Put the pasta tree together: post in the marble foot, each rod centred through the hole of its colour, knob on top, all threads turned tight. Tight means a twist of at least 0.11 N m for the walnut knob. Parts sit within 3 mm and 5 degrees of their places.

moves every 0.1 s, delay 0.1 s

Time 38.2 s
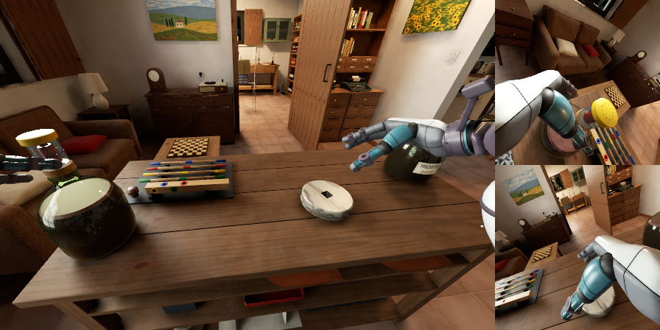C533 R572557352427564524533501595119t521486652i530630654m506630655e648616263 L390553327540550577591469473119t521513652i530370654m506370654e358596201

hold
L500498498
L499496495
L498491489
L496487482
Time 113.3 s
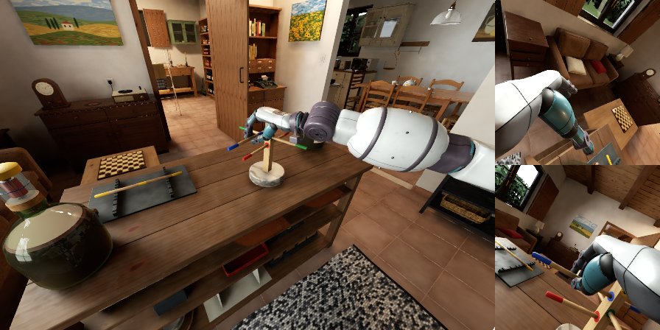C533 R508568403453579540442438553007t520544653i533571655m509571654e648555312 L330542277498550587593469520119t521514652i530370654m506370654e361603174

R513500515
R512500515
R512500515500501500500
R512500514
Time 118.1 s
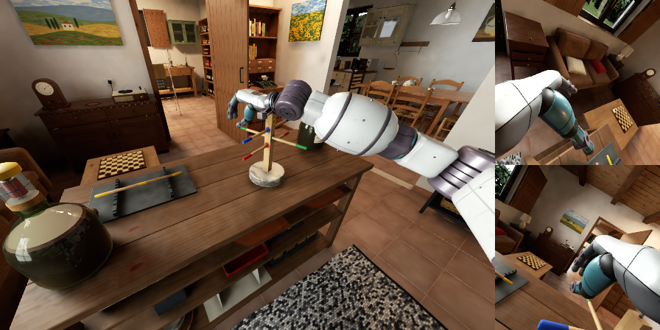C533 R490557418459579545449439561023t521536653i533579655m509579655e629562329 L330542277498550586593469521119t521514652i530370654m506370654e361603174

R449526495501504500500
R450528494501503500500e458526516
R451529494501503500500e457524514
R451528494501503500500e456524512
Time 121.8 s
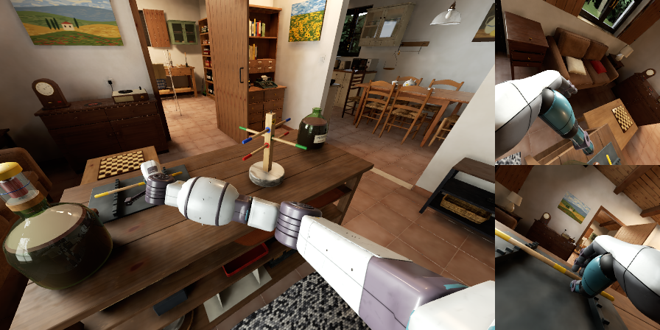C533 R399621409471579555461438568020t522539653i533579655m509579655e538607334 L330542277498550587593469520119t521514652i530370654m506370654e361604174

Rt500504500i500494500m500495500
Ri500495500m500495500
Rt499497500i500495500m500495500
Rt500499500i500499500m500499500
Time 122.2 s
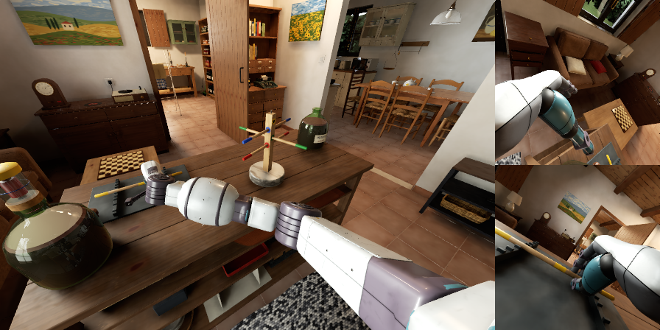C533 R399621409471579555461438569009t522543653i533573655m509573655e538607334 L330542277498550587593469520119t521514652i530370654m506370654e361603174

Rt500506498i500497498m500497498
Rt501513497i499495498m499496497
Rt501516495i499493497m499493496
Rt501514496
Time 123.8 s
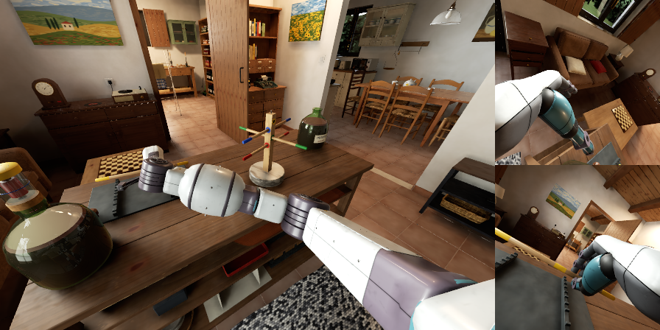C533 R413601404478580556472440575007t522544653i534572654m509572654e544602337 L330542277498550587593469520119t521514652i530370654m506370654e361604174

R539467484497513500500e507493505
R540467486498513499500
R541469487498512499500
R542470488498512499500
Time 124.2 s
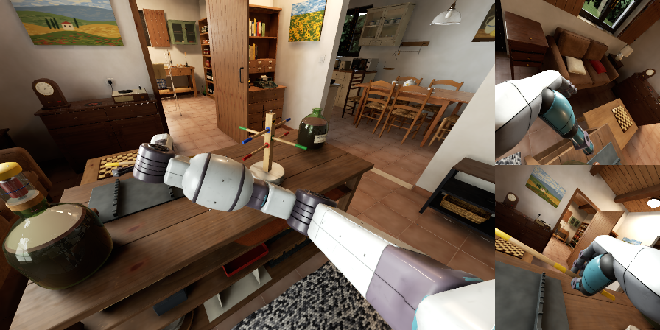C533 R429586397488582556486442581007t522544653i534572654m509572654e548600339 L330542277498550587593469520119t521514652i530370654m506370654e361604174

R544473489498511499500e514491506
R545475490498510499500e517489506
R547478491498509499500e520491505
R549479492498509499500e523493504
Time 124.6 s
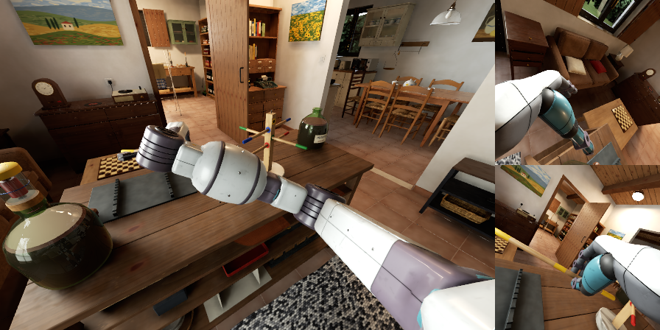C533 R448575392496583556499444583007t522544653i534572654m509572654e555597341 L330542277498550587593469520119t521514652i530370654m506370654e361604174

R550482493498508499500e526493503
R549483494498507500500e528493502
R541488495499505500500e523498499
R531490497499504499500e509510494
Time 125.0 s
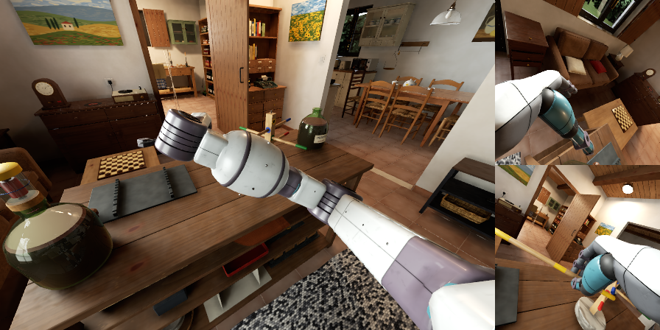C533 R469567388502584554508446584007t522544653i534572654m509572654e566594342 L330542277498550587593469520119t521514652i530370654m506370654e361604174

R524491498499504499500e484538481
R524492498499504499500e473551474
R534492497500505499500e468553468
R546487496500506499500e468547467
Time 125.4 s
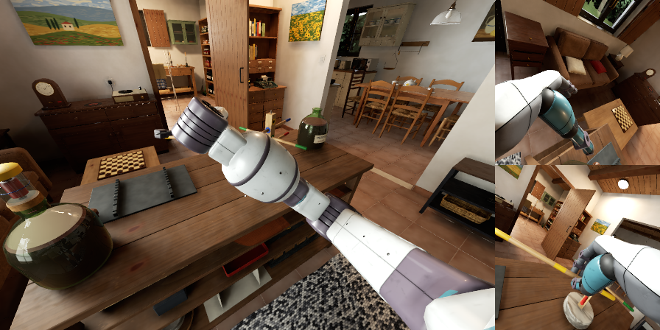C533 R481563387504585552511448585007t522544653i534572654m509572654e563607336 L330542277498550587593469520119t521514652i530370654m506370654e361604174

R553486495500507499500e468538469
R554485495500508499500e471527475
R553487494499508499500e473520480
R553489494499509499500e476514484
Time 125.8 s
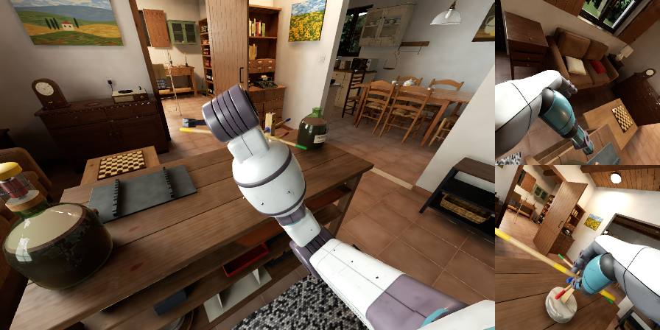C533 R501557385507586551518449584007t522544653i534572654m509572654e550623323 L330542277498550587593469520119t521514652i530370654m506370654e361604174

R553492493499510498500e478510487
R553495493498511498500e482507490
R553498492498513499500e486505492
R553500492498514499500t502514496m500494498e491504493
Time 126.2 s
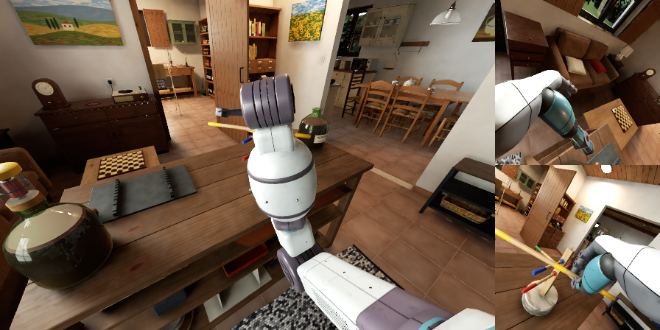C533 R524554382513587547528451582007t522544653i534572654m509572654e541628317 L330542277498550587593469520119t521514652i530370654m506370654e361604174

R553504491498515499500e496505494
R553506491497516499500e501505496
R552507491497516499500e506504497
R549506491497515499500e510503498
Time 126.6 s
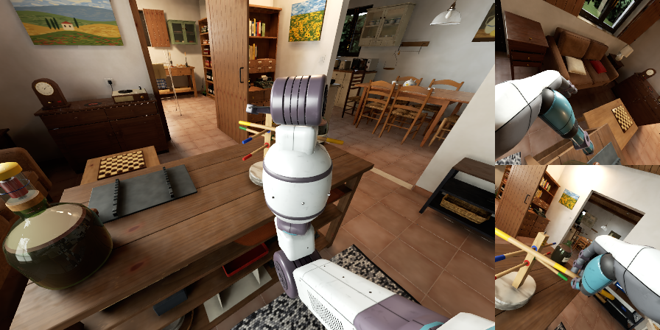C533 R546555377522589541545454577007t522545653i534572654m509572655e538629315 L330542277498550587593469520119t521514652i530370654m506370654e361604174

R538506493498512499500e510503499
R525504496498508499500e508502500
R512502498499504499500e505501500
R505500499
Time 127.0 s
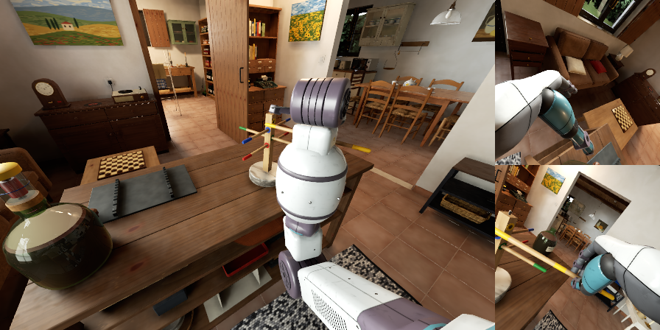C533 R563558374528590534556456570007t522545653i534572654m509572655e542631314 L330542277498550587593469520119t521514652i530370654m506370654e361604174

hold
hold
R501501503
R504501506500501500500
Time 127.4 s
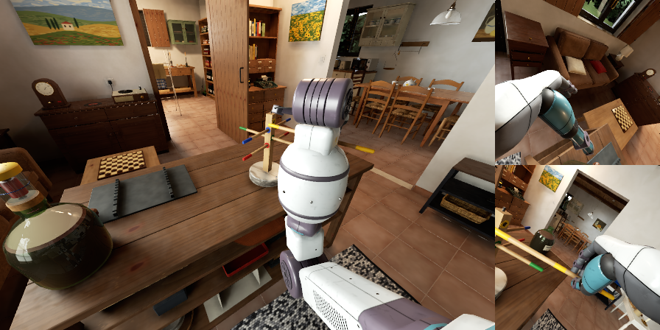C533 R564558374529590533557456569007t522545653i534572654m509572655e542631314 L330542277498550587593469520119t521514652i530370654m506370654e361604174

R508502511
R511502516
R513503519
R513503520
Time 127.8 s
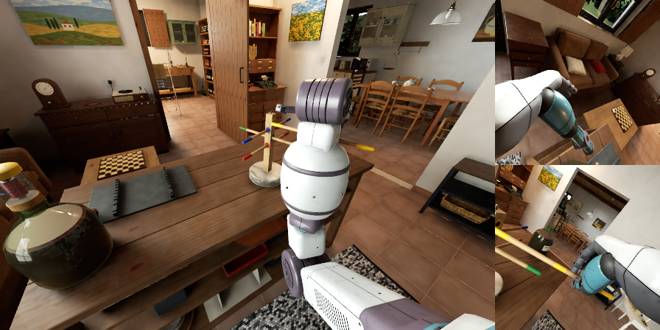C533 R568559379529590533558456569007t522545653i534572654m509572655e544631315 L330542277498550587593469520119t521514652i530370654m506370654e361604174

R511503517m499492497
R507502514
R502501508
R499500504
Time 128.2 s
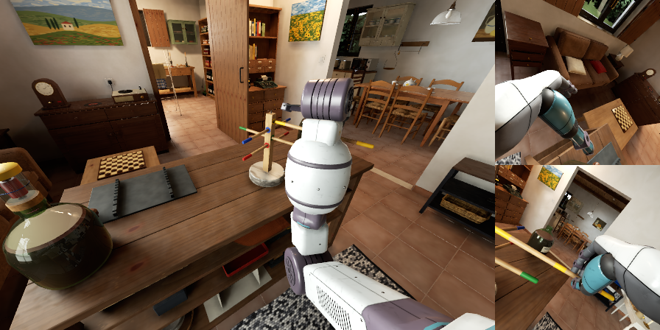C533 R572560386529590533558456569007t522545653i534572654m509572655e545630315 L330542277498550587593469520119t521514652i530370654m506370654e361604174

hold
R499500500
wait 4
R499499501500499500500
hold
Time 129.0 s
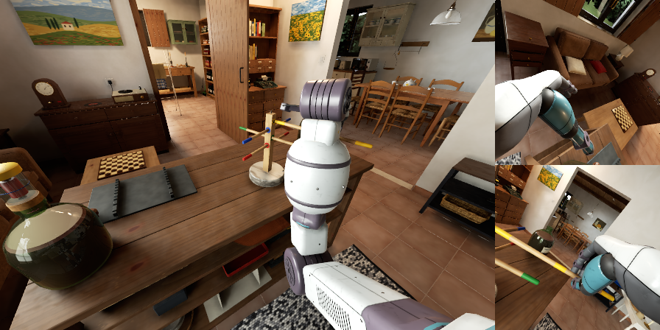C533 R571560387529590533558456569007t522545653i534572654m509572655e545630315 L330542277498550587593469520119t521514652i530370654m506370654e361604174

R498499502
R497500502
R496500503
R497500503499499499500
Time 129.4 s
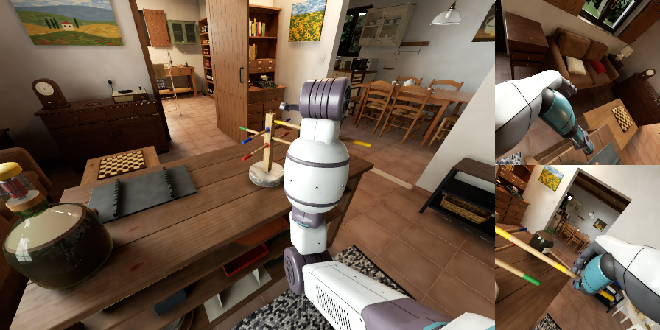C533 R570559388529590533557456569007t522545653i534572654m509572655e545630316 L330542277498550587593469520119t521514652i530370654m506370654e361604174

R497500502
R498500501500500500500
R499500501
hold
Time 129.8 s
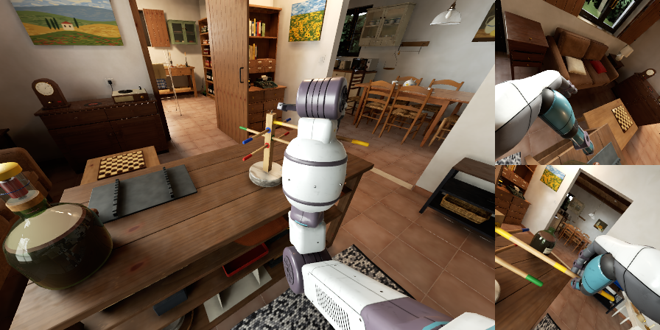C533 R569560388529590533556456570007t522544653i534572654m509571655e544630316 L330542277498550587593469520119t521514652i530370654m506370654e361604174

hold
hold
hold
R499500501
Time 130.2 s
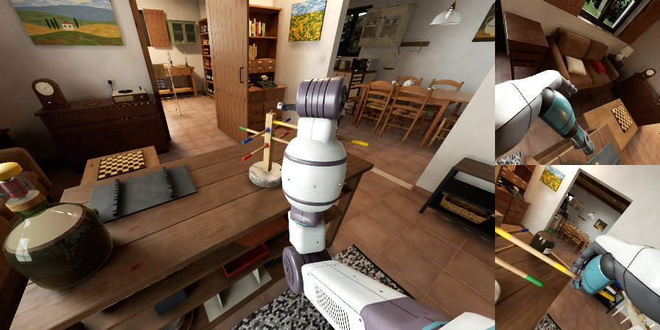C533 R569559389529590533557456570007t522544653i534572654m509571655e544630316 L330542277498550587593469520119t521514652i530370654m506370654e361604174

R497500503
R493500506
R490501508
R488501510500499500500
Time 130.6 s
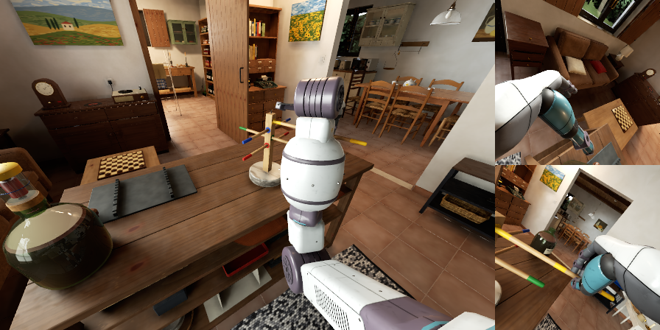C533 R568559390529590533557456570007t522544653i534572654m509572655e543629316 L330542277498550587593469520119t521514652i530370654m506370654e361604174

R487500511e496498502
R486500512e496497503
R486500512
R486500512
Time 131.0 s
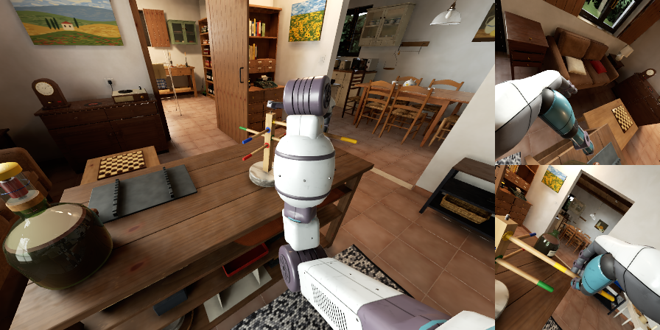C533 R562560394529590533556456570007t522544653i534572654m509571655e541628317 L330542277498550587593469520119t521514652i530370654m506370654e361603174

R485500512
R485501512
R485500512
R486500512
